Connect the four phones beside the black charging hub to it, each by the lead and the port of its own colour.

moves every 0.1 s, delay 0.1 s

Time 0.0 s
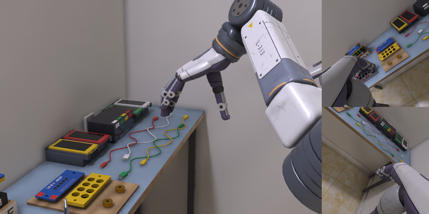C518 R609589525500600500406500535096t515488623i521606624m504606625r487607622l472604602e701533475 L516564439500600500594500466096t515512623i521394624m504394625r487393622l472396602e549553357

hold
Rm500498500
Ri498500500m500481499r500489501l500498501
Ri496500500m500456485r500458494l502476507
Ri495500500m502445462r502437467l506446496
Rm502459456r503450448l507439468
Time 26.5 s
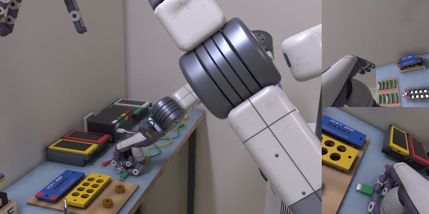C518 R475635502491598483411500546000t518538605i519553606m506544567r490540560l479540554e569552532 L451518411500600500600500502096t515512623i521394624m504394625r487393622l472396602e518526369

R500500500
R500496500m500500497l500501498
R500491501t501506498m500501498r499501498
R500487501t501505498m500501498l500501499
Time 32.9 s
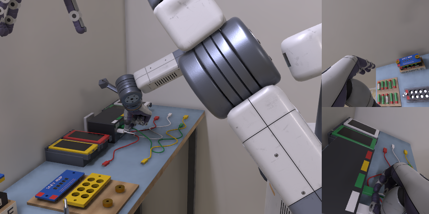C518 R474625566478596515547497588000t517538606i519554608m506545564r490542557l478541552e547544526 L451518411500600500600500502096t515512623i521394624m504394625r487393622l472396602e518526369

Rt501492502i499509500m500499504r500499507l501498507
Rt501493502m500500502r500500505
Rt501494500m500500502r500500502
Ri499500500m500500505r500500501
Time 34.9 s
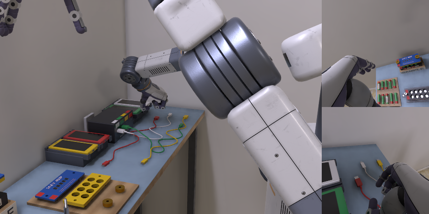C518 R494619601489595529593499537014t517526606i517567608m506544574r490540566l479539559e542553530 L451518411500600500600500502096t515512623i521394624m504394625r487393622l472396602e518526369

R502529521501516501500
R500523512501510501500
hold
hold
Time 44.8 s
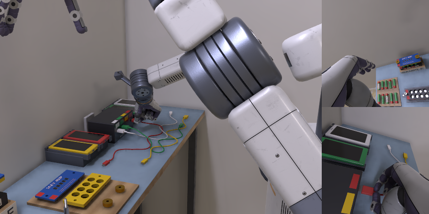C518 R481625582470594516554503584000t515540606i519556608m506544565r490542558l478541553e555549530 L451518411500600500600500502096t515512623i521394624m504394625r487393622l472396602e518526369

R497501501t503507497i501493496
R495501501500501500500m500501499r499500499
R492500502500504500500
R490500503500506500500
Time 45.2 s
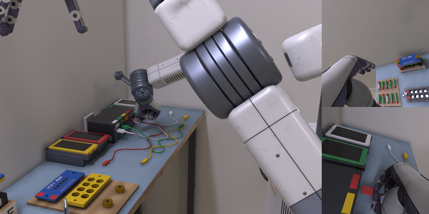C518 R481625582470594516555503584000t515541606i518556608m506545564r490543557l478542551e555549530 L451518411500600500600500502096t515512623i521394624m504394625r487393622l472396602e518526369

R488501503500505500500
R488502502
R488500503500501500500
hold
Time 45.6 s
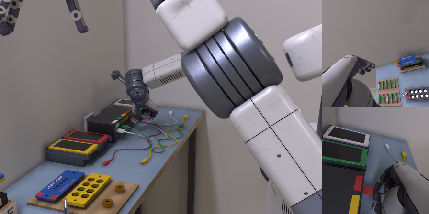C518 R479625583471594518560503580000t514542605i518558609m506545563r489543556l478542551e551550530 L452518411500600500600500502096t515512623i521394624m504394625r487393622l472396602e518526369

R491501503t504502500i501494497m500499501r500500501l501500501
hold
Rt504503499i502493496m500499502
hold
R492501503t504504498i502491495
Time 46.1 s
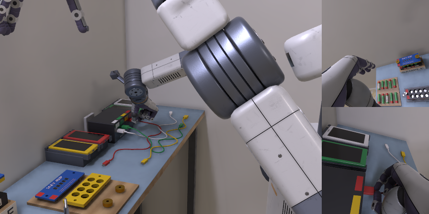C518 R479625583472594518561503579000t514543604i518558609m506544565r490543557l478542552e550550530 L452518411500600500600500502096t515512623i521394624m504394625r487393622l472396602e518526369

R496500502t504503499i501492496m500501499
R500500500t504501500i501494497m500501500
R501500500t504498501i501496498m500500502r500500502l500500501
Rt503493502i500501499m500499507r500499504l501497503
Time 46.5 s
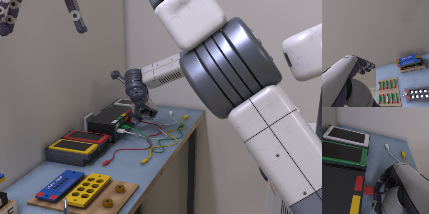C518 R479625583471594518560503580000t515543605i518558609m506545565r490543557l478542552e552550530 L451518411500600500600500502096t515512623i521394624m504394625r487393622l472396602e518526368

Rt502489502i499504499m500498508r500498507l500499504
Rt502489503i499505499m500499507l501498506
R499500500t502490502m500500503r500499504
R500500500t502496500i500501500m500501502
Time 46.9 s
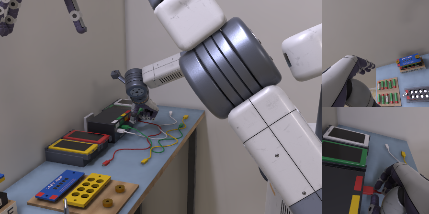C518 R479625582471594518560503580005t517532607i518562607m506543573r490541564l479539558e552550530 L451518411500600500600500502096t515512623i521394624m504394625r487393622l472396602e518526369

R502494500t500500499r500500501l500500501e501494497
R504488499500501500500
R511483499500505500500
R518484500499510500500
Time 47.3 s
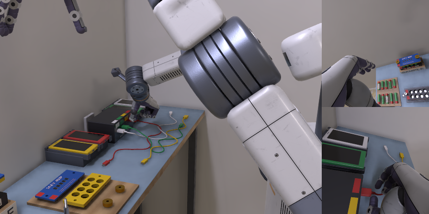C518 R480622582471594518561503579007t518531606i518563608m506544575r490540566l479539559e552548530 L451518411500600500600500502096t515512623i521394624m504394625r487393622l472396602e518526368

R521488502498515499500
R521495503498518499500
R521498503498519498500
R521499503498519498500
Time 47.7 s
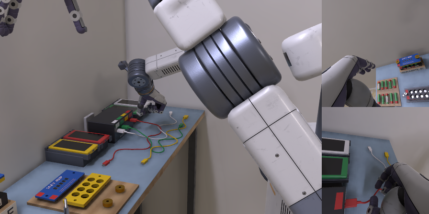C518 R489618583476595522576504565007t517531606i518563608m506544575r490540566l479539559e554545528 L451518411500600500600500502096t515512623i521394624m504394625r487393622l472396602e518526368

R521499503498519498500
R521500504498519499500e495500499
R520500504498519499500
R520500504498519498500
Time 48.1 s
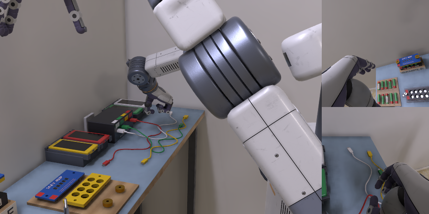C518 R497618584484596524590504543007t517531606i518563608m506544575r490540566l479539559e553546528 L451518411500600500600500502096t515512623i521394624m504394625r487393622l472396602e518526368

R520500503498519498500
R521501503498519499500
R521501504497519499500
R520502504497519499500
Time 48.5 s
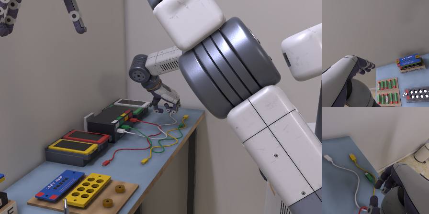C518 R506618585492597525598503518007t517531606i518563608m506544575r490540566l479539559e552547529 L451518411500600500600500502096t515512623i521394624m504394625r487393622l472396602e518526368

R520503504498519498500
R520505504498519498500e493503500
R518509505498519498500e487503498
R514512505498519499500e483505499
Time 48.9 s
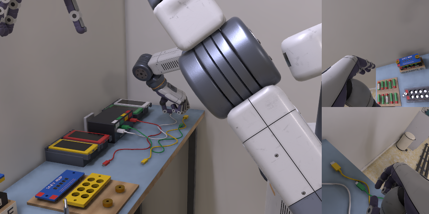C518 R514619587500597522600502492007t517531606i518563608m506544575r490540566l479539559e551549530 L451518411500600500600500502096t515512623i521394624m504394625r487393622l472396602e518526368

R509519506498517499500e480512502
R505523506498515499500e479515502
R502518504499509499500e485512502
hold
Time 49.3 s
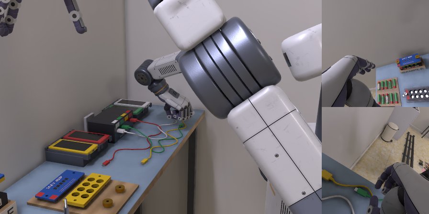C518 R518627589506598519595500470007t517531606i518563608m506544575r490540566l479539559e544553530 L451518411500600500600500502096t515512623i521394624m504394625r487393622l472396602e518526368

hold
hold
R500500500
R499502501
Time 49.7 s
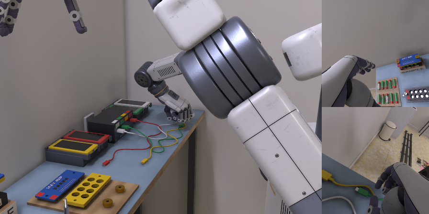C518 R518627589507598519595500469007t517531606i518563608m506544575r490540566l479539559e542554531 L451518411500600500600500502096t515512623i521394624m504394625r487393622l472396602e518526368

R498508501
R497514502
R498516503
R499514503
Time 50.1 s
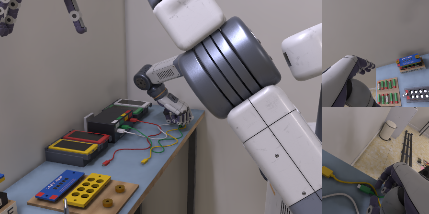C518 R517631589507598519595499469007t517531606i518563608m506544575r490540566l479539559e541556531 L451518411500600500600500502096t515512623i521394624m504394625r487393622l472396602e518526368

R500512501
R500510500
R502507499
R503507499
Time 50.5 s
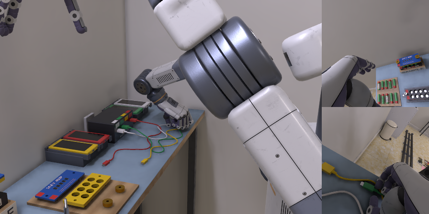C518 R517634590507598519595499469007t517531606i518562606m506544575r490540566l479539559e541559532 L451518411500600500600500502096t515512623i521394624m504394625r487393622l472396602e518526368

R503506499t500505500i500497502
R502506500
Ri500498503
Ri500497502
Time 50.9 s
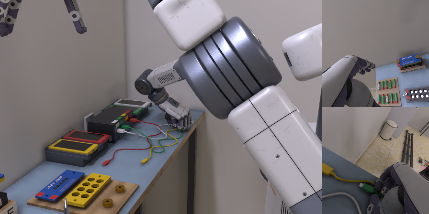C518 R518634589507598519595500469001t518535606i519558606m506544575r490540566l479539559e542558532 L451518411500600500600500502096t515512623i521394624m504394625r487393622l472396602e518526368

Rt500502500i499502502
Rt500497500i499502501
Rt500500499i500499500m500500499r500500499
Rt500503498i500496500m500500497r500500497l501501498
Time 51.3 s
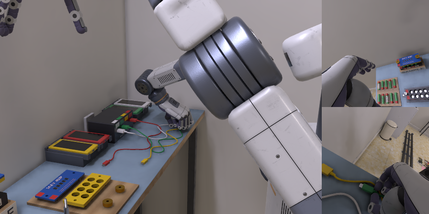C518 R518634589507598519595499469000t518536606i519558605m506544575r490540566l479539559e542558532 L451518411500600500600500502096t515512623i521394624m504394625r487393622l472396602e518526368

Rt501506497i501494499
Rt501505498m500500497r500500497l501500497
Rm500500497r500500497l501500498
Rt500502500i500497501m500500497l500500498
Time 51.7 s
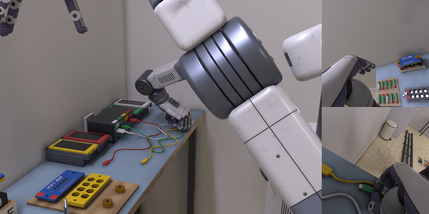C518 R519635589507598519595499469000t518539604i519555605m507544571r490540563l479539557e542558532 L451518411500600500600500502096t515512623i521394624m504394625r487393622l472396602e518526368

Rt500500501i500499501m500500497r500500497l500500498
Ri500498501m500500497r500501498l500501498
hold
Rt500502499i500497501
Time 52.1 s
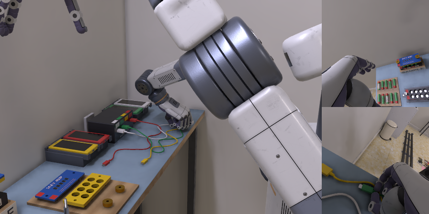C518 R519635589507598519595499469000t518538605i519555605m507544567r490541559l479540554e542558532 L451518411500600500600500502096t515512623i521394624m504394625r487393622l472396602e518526368

Rm500500499r500501499
R498504501t500503498i500496500m500500499l500501499
R499500501t501504498m500500498r500501498
R500495500t501505498i501495499m500501498l500501498
R500491499m500501498r500501498
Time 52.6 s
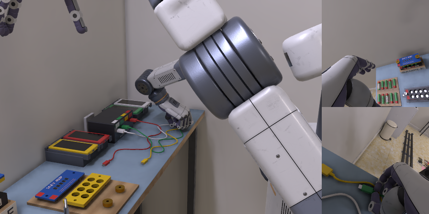C518 R519634589507598519595500469000t518539605i519555606m507544566r490542558l478541553e542558532 L451518411500600500600500502096t515512623i521394624m504394625r487393622l472396602e518526368

R500486498500499501500i501495498
R499480497501495501500t501506497m500500499
R498476496502490501500e507477490
R495478498502485501500i501494498
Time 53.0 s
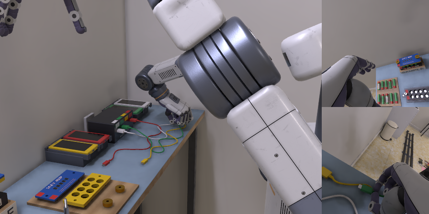C518 R518629589505598520596501471000t518538606i519554607m507545564r490543557l478542551e544554531 L451518411500600500600500502096t515512623i521394624m504394625r487393622l472396602e518526368

R493483501502483501500t500506497
R491490504502481501500
R489494506503481502500t501507497i501494497l500500499
R488496507503481502500
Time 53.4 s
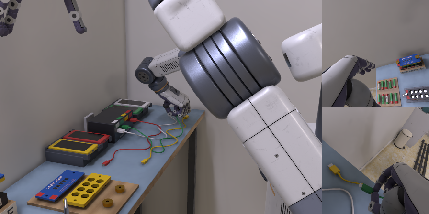C518 R516622589499597523600502493000t518538606i519553607m507545563r490543557l478542551e547547527 L451518411500600500600500502096t515512623i521394624m504394625r487393622l472396602e518526369

R487497507503481502500
R487498508503480501500
R487499508503481501500
R488500508502481502500
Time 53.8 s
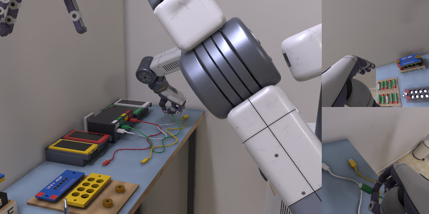C518 R510621592491596526598504520000t518539606i520554608m507545563r490543556l478542551e549544526 L451518411500600500600500502096t515512623i521394624m504394625r487393622l472396602e518526369

R487500508502481502500e507495498
R488500509503481502500
R488500509503481502500
R487501509503481502500
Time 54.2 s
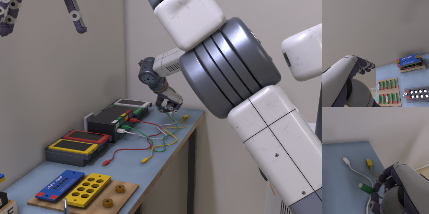C518 R505621596482595525589505545000t518539606i520554608m507545563r490543556l478542551e552543526 L451518411500600500600500502096t515512623i521394624m504394625r487393622l472396602e518526369

R487502508503481502500
R488502508503481502500
R487502508503480502500
R488503508503480501500
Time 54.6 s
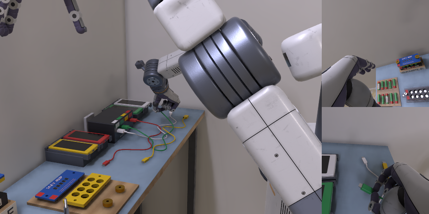C518 R500621599473594523575505566000t518539606i520554608m507545563r490543556l478542551e556543527 L451518411500600500600500502096t515512623i521394624m504394625r487393622l472396602e518526368

R487505508503481502500
R487510508503483502500
R487514507502485502500e501509506
R491511504501490501500
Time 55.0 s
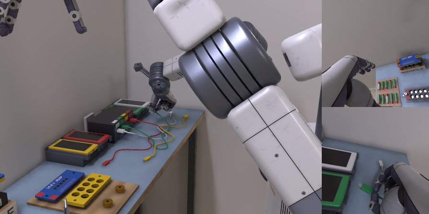C518 R495623602466592519555503584000t518539606i520554608m507545563r490543556l478542551e560545529 L451518411500600500600500502096t515512623i521394624m504394625r487393622l472396602e518526368

hold
hold
hold
hold
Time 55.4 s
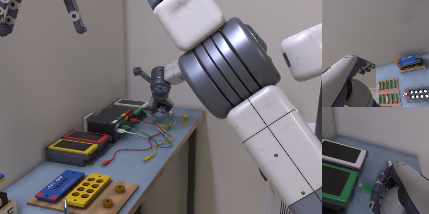C518 R492626603464592516547503588000t518539606i520554608m507545563r490543556l478542551e560547530 L451518411500600500600500502096t515512623i521394624m504394625r487393622l472396602e518526369

R499500501499497494500
R499499501497494489500
R498499501496493486500
R498498501496493487500
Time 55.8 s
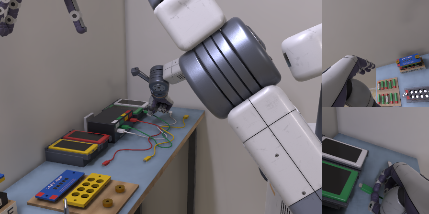C518 R492626603470594513544501590000t518539606i520554608m507545563r490543556l478542551e559548530 L451518411500600500600500502096t515512623i521394624m504394625r487393622l472396602e518526369

R497499501498495491500
R496500502
R495500502
R495500502
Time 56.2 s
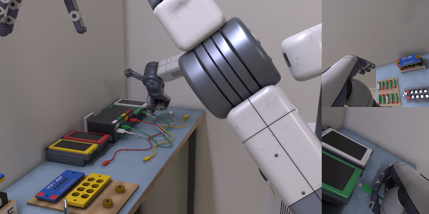C518 R492626604481598508538500593000t518539606i520554608m507545563r490543556l478542551e556550531 L451518411500600500600500502096t515512623i521394624m504394625r487393622l472396602e518526369

R495500501
R495500500
hold
hold
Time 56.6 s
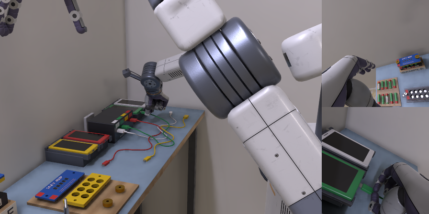C518 R490626604481598508538500592000t518539606i520554608m507545563r490543556l478542551e554551532 L451518411500600500600500502096t515512623i521394624m504394625r487393622l472396602e518526369

hold
R496499500500505500500
R494498500500510500500
R493498499500513500500
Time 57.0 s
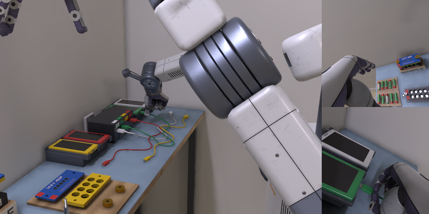C518 R490626604481598509540500592000t518539606i520554608m507545563r490543556l478542551e553551532 L451518411500600500600500502096t515512623i521394624m504394625r487393622l472396602e518526369

R492498499500513501500
R491498501500512501500
R490499501500510501500
R489499502500507500500
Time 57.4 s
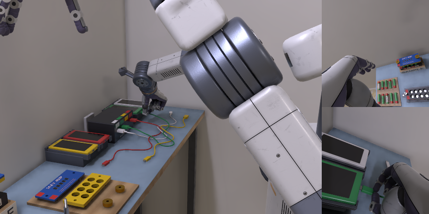C518 R489625604483598511555500583000t516539606i520554608m507545563r490543556l478542551e548553531 L452518411500600500600500502096t515512623i521394624m504394625r487393622l472396602e518526369

R489499502
R489499502500501501500
hold
hold
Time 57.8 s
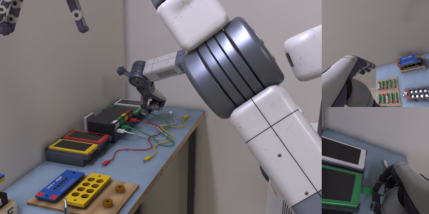C518 R489625604485598512561499579000t515540606i519555609m507545563r490543556l478542551e545554531 L452518411500600500600500502096t515512623i521394624m504394625r487393622l472396602e518526369

hold
R489499502501500501500t503508495i501489494
R487498502500502501500t503509495
R487498503
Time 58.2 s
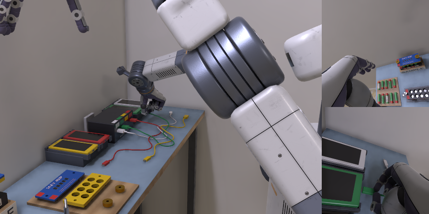C518 R488625604484598513562499579000t515540606i518556609m507545563r490543556l478542551e544554531 L452518411500600500600500502096t515512623i521394624m504394625r487393622l472396602e518526369

R487499503500501501500i502488493r499500499
R489500502
R488499502
hold
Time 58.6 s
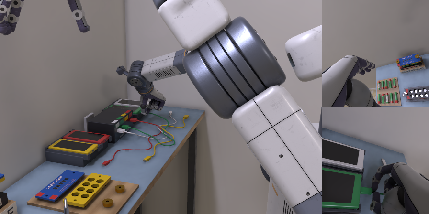C518 R489625604485598513564499576000t516540606i525554608m507545563r489543556l478542550e543555531 L453518411499600500600501502096t515512623i521394624m504394625r487393622l472396602e518526369

hold
Ri496492496
R483497501
hold
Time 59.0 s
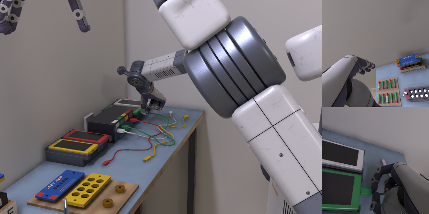C518 R489625604485598513565500576000t515540606i524553607m507545563r489543556l478542550e543555531 L452518411499600500600501502096t515512623i521394624m504394625r487393622l472396602e518526369

hold
R494499501e500495498
R502500501i498491495
R503501501t503505496i497494496m500500502r500499502l500499501
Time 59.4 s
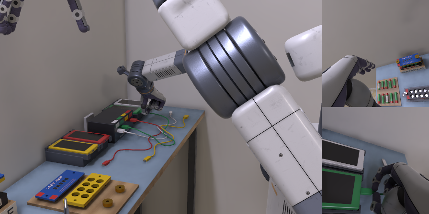C518 R489625604484598513564500577000t515540606i523553608m507545563r489543556l478542550e543554531 L452518411500600500600500502096t515512623i521394624m504394625r487393622l472396602e518526369

Rt502497500i495502499m500499507r501498507l501499503
Rt502492500i494508500r501498506l501498508
Rt503492501i498509501m499500506l501499505
Ri498507501m499500505r500500502
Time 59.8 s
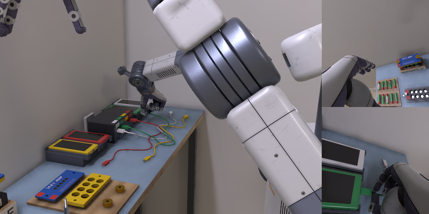C518 R489625604484598513563500578001t517535606i519558607m507544570r490540562l479540556e545553531 L451518411500600500600500502096t515512623i521394624m504394625r487393622l472396602e518526369

Rt500498500r500500502l500500502
Rm500500502
R501499500r500500502
R501494499m500500501r500500502l500500501
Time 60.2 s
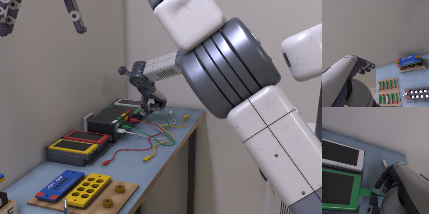C518 R490625605484598513563500578007t518532606i518563608m506544574r490540564l478540558e545553531 L451518411500600500600500502096t515512623i521394624m504394625r487393622l472396602e518526369

R503488499500501500500t500498500i500501500
R511483500500506500500
R520482501501511500500
R525487502501516500500
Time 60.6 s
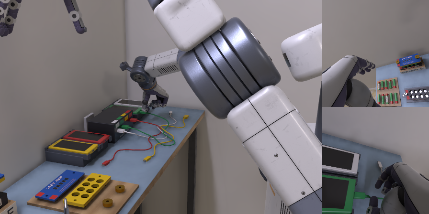C518 R492620604484598514567500574009t518530606i518564608m506544574r490540566l478540559e546551530 L451518411500600500600500502096t515512623i521394624m504394625r487393622l472396602e518526369

R525494503501519500500
R524498504501521500500
R524500504501521500500
R525500504501521500500
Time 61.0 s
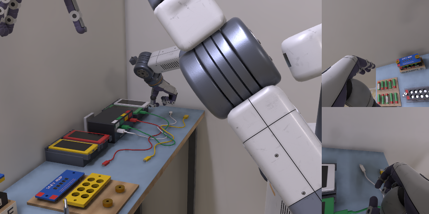C518 R502618606488597519584499555009t518530606i518564608m506544574r490540566l478540559e548550529 L451518411500600500600500502096t515512623i521394624m504394625r487393622l472396602e518526369

R525500504501520500500
R525500504501520500500e496504501
R524501504500521500500e495506502
R524502505501521500500e496508503
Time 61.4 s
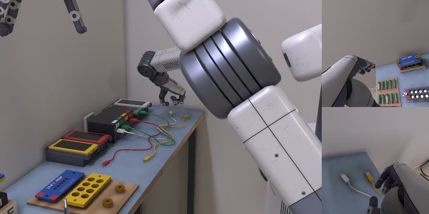C518 R513618607494597523595499530009t518530606i518564608m506544574r490540566l478540559e547551530 L451518411500600500600500502096t515512623i521394624m504394625r487393622l472396602e518526369

R523504505501521501500e497511505
R522508506501520500500
R519513507501520500500
R512521508501519500500
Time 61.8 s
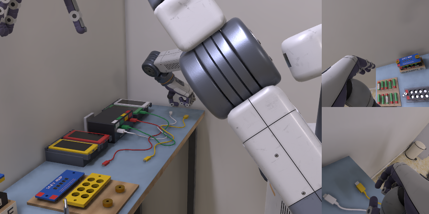C518 R522620609500597525600499502009t518530606i518564608m506544574r490540566l478540559e546555532 L451518411500600500600500502096t515512623i521394624m504394625r487393622l472396602e518526369

R506526508501517500500
R503519505500510500500
R501509502500504500500
R500500500
